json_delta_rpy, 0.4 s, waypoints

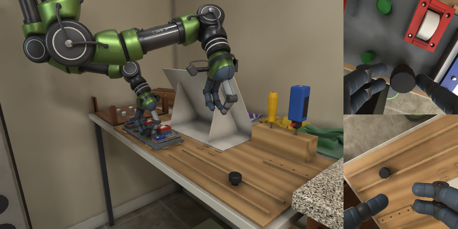R 415 -418 197, 0 0 -100, 35 94 0, 28, tips 0 -23 130, 12 22 131, -12 22 131. L 387 -61 59, -1 2 -100, 29 -96 -2, 38, tips 0 28 145, 12 -27 146, -12 -27 146. Base. Camera -18 -831 366, 54 80 -28, 82 -57 -5

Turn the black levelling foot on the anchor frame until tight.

{"right": {"position": {"x": 0.3, "y": -0.4, "z": -0.3}, "rotation": {"roll": 0.2, "pitch": 0.2, "yaw": 0.4}, "grip": 0.21, "thumb": {"thumb_x": 0.0, "thumb_y": 0.5, "thumb_z": -0.1}, "index": {"index_x": 0.0, "index_y": 0.0, "index_z": -0.1}, "middle": {"middle_x": 0.0, "middle_y": 0.1, "middle_z": -0.1}}, "left": {"position": {"x": 0.1, "y": -1.6, "z": 0.6}, "rotation": {"roll": -0.9, "pitch": -0.5, "yaw": 15.5}, "thumb": {"thumb_x": 0.0, "thumb_y": -1.7, "thumb_z": -0.1}, "index": {"index_x": 0.0, "index_y": 0.3, "index_z": -0.1}, "middle": {"middle_x": 0.0, "middle_y": -0.1, "middle_z": -0.1}}, "base": {"forward": -0.1, "left": 0.3, "turn_left": 0.0}}
